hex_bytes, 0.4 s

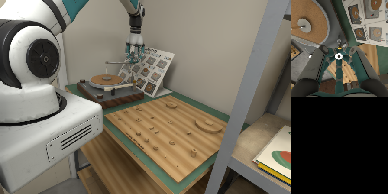R -49 214 971, 0 100 -1, 77 0 -64, 15, tips 0 -16 146, 14 -5 145, 9 12 145, -9 12 145, -16 -5 146. Base. Camera 436, 3 41 91, 100 -8 0

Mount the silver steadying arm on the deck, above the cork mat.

80D7B88D87EF810877FFC800800800800800800800800800800800800800800800800800800
